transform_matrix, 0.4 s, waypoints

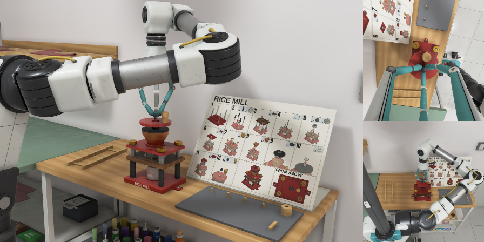R 425 -235 230, 0 -1 -100, -91 41 0, 13, tips 0 -12 199, 11 6 199, -12 7 199. Base. Camera -531 -906 471, 83 50 -22, 52 -85 2
matrix: -0.409 -0.912 0.001 0.425 -0.912 0.409 -0.007 -0.235 0.006 -0.004 -1.000 0.230; gripper: 0.013; thumb: 0.000 -0.012 0.199; index: 0.011 0.006 0.199; middle: -0.012 0.007 0.199
base: 0.000 0.000 0.000

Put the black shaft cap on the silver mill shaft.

matrix: -0.410 -0.912 0.001 0.425 -0.912 0.410 -0.006 -0.235 0.005 -0.004 -1.000 0.221; gripper: 0.000; thumb: 0.000 0.000 0.195; index: -0.006 -0.003 0.192; middle: 0.005 -0.002 0.193
